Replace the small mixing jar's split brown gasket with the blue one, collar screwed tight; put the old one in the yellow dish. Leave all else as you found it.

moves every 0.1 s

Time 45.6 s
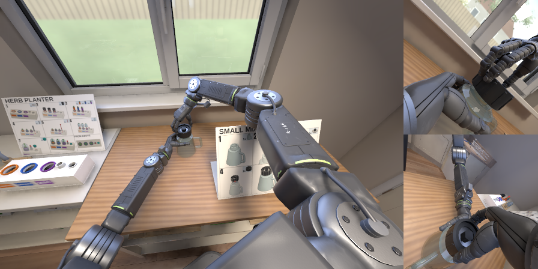C542 R478602377500600500420500440067t514500606i520579606m505580605r491535547l482535543e545552338 L477618377588507548548500412080t514510603i518418605m504416606r490414603l477412585e437604263 E471543

R500499498
hold
hold
R500498498t499510501i500495501m500497500
R499497498500504499500t499504500i500498500m500499500
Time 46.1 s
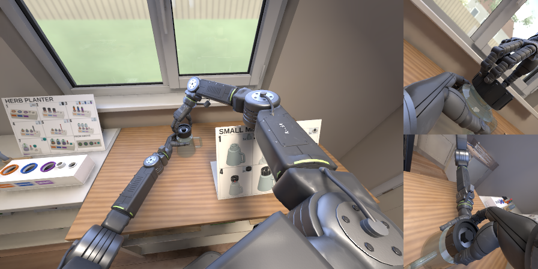C542 R478602377500600500421500438067t513499605i520579606m505580605r491536547l482535543e544552338 L477618376588507548548500412080t514510603i518418605m504416606r490414603l477412585e437604263 E471543

R499497499500523499500t500499500i500501500m500501500e520490499
R500497499500545499500t500499500m500501500
R501497498500563500500t501499500i500502500m500502500
R501498497500570501500t501498500i500502500m500503500e549472490
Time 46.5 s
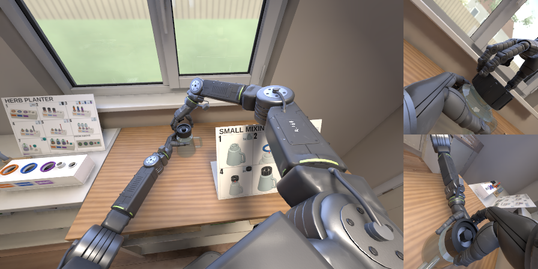C542 R478601377503600501404503472071t513498605i520581606m505581605r491536547l482535542e554547337 L477618376588507547547500412080t514510603i519418605m504416606r490414603l477412585e437604263 E471543

R500498497500569502500t500496500i499504500m500505500
R499498497501564503500t500494499i499505500m500508500r500500503l500499501
R499498496501560503500t500495499i500506499m500506500r500497504l500498504e503463492
R499498496501558502500r500498506l500499503e497479496
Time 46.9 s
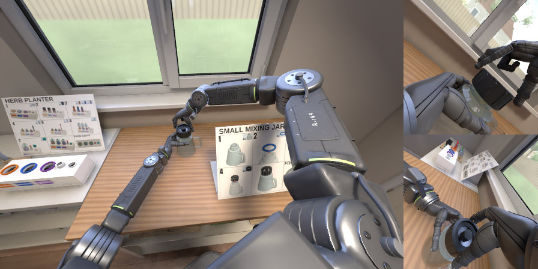C542 R478601377502600500410502544081t513492604i520587605m505589605r491535549l481534544e562535334 L477617377588507547547500412080t514510603i519418605m504416606r490414603l477412585e436604263 E471543

R499497497501559502500t500498499r500499503l501499505e490495501
R498497500502564501500r500500502
R498496501502570501500r500500502l501500503
R498497501503573500500e450492505
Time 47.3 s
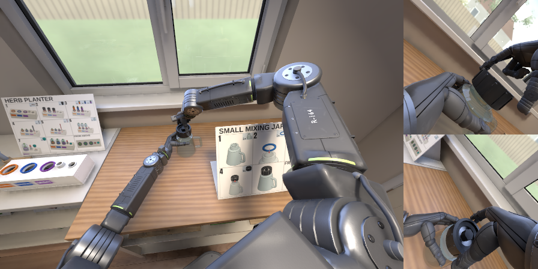C542 R478601376500600498459502591081t513490603i520589604m505589605r492533553l482533549e557533335 L477617377588507547548500412080t514510603i519418605m504416606r490414603l477412585e436604263 E471543

R499497500503575499500r500500502l500500501e437485501
R499498499502575498500l500500501e425478494
R500497498502573498500e419476487
R499496498502555498500e436482486
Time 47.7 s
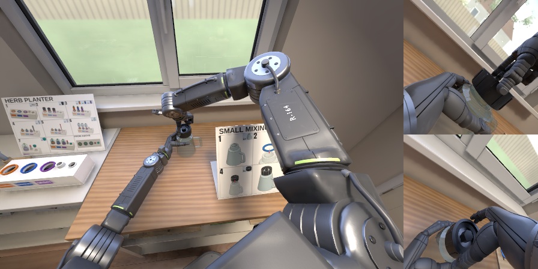C542 R478601377499600498538502592081t513490603i520589604m505589605r492533555l482533550e537527334 L477617377588507547547500412080t514510603i519418605m504416606r490414603l477412585e436604263 E471543

Re460490490
R500496498501514499500
hold
R500499498
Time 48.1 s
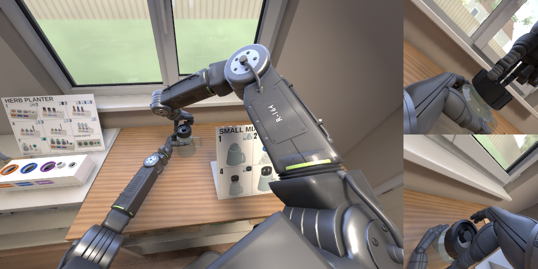C542 R478600377499600500562500578081t513490603i520589604m505589605r492533555l482533550e528524331 L477617377588507547548500412080t514510603i519418605m504416606r490414603l477412585e437604263 E471543

hold
hold
hold
hold
Li498527500m501518499r500508502
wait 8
R500501499t499508501i500495501m500497500
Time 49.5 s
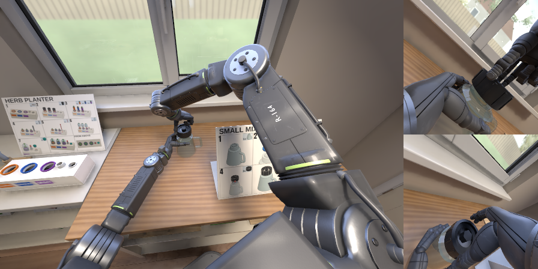C542 R478600376500600500563500578081t513490603i520589604m505589605r492533555l482533550e527525331 L477617377588507547548500412080t514510603i518418605m504416606r490414603l477412585e437604263 E471543

R500502499t499510501i500489501m500492500e495499498
R500503500t500509501i500488501m500488500
Rt500507501i500495500m500490500
R500501499t500502500i500501500m500495500
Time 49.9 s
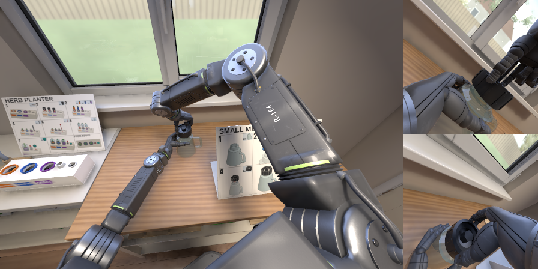C542 R478601377500600500563500578069t512498604i520579605m505579605r492533555l482533550e526524331 L477617377588507547548500412080t514510603i518418605m504416606r490414603l477412585e437604263 E471543

R500501498500496500500t501506501i500498500m500499500
R500501499500477500500t501511501i499495501m500497500r500501499l500500499
R500501499500454500500t501517501i499492501m500494500r500500497l501500498
R500501498500437500500m500493500e561510511
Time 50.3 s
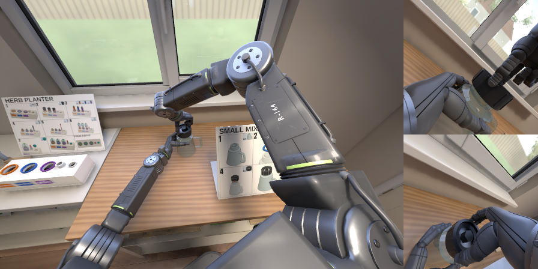C542 R478601377500600500546500589067t513500604i520579606m505579605r492534554l482533549e531523332 L477617377588507547548500412080t514509603i518418605m504416606r490414603l477412585e437604263 E471543

R500501498500428501500r500500498l501500498e577530514
R500500498500426501500t500516500r500500498l500500498e580540511
R501500499501425501500m501493500r500500498l500500498
R501500499501427501500r500500498l500500498
